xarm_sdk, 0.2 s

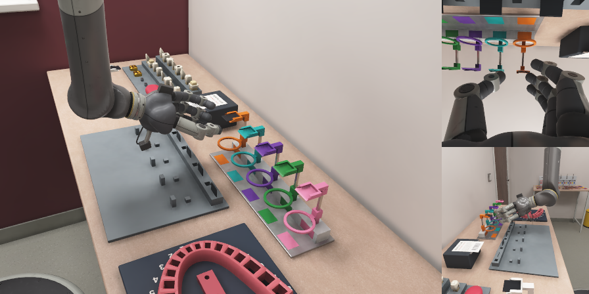R 616 263 1007, 80 45 -39, -49 87 0, 41, tips 0 -33 176, 30 39 178, 0 32 178, -30 38 178. Base. Camera 722 -516 1463, -8 83 -56, 99 12 4
arm.set_servo_cartesian([615.9, 263.3, 1006.6, 179.4, 67.3, -151.3])
arm.set_gripper_position(230)
arm.move_thumb(0.0, -32.8, 175.5)
arm.move_index(30.3, 38.7, 178.2)
arm.move_middle(0.0, 31.8, 178.0)
arm.move_ring(-30.3, 38.4, 178.2)
base.move(0.0, 0.0, 0.0)

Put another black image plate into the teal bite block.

arm.set_servo_cartesian([608.0, 272.3, 1001.5, 179.4, 57.3, -151.0])
arm.set_gripper_position(226)
arm.move_thumb(0.0, -32.6, 175.5)
arm.move_index(30.3, 38.3, 178.1)
arm.move_middle(0.0, 31.5, 177.8)
arm.move_ring(-30.3, 38.1, 177.9)
